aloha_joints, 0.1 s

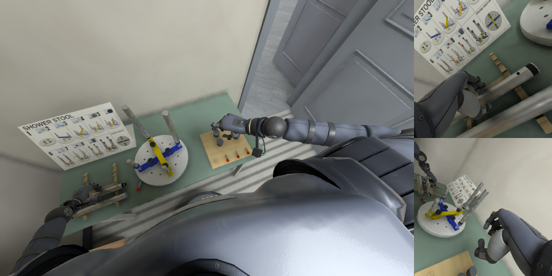R joints -11 73 -27 135 34 -17 17, 371 -173 303, 28 30 -91, 62 67 41, 14, tips 17 26 106, 17 67 107, 6 44 74, -10 40 66, -22 39 59. L joints -15 46 -8 74 57 -21 -11, 387 495 31, 0 1 -100, -100 -4 0, 25, tips 15 -26 124, 24 -65 125, 6 -66 125, -10 -40 66, -22 -39 60. Torso joints 846. Base. Head -20 62. Camera 111 -22 821, 44 -16 -88, -34 -94 0
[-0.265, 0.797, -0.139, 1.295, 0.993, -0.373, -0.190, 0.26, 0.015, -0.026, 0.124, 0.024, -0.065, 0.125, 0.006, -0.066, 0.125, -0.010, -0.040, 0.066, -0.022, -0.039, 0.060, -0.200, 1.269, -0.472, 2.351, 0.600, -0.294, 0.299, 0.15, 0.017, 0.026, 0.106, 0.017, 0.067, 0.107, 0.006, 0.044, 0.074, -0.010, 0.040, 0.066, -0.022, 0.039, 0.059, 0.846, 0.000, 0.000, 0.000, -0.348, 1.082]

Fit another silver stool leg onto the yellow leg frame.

[-0.265, 0.797, -0.139, 1.295, 0.993, -0.373, -0.190, 0.08, 0.018, -0.054, 0.115, 0.022, -0.052, 0.121, 0.006, -0.055, 0.120, -0.010, -0.040, 0.063, -0.021, -0.040, 0.058, -0.200, 1.269, -0.472, 2.351, 0.600, -0.294, 0.299, 0.15, 0.017, 0.026, 0.106, 0.016, 0.067, 0.108, 0.006, 0.044, 0.074, -0.010, 0.040, 0.066, -0.021, 0.039, 0.058, 0.846, 0.000, 0.000, 0.000, -0.345, 1.081]
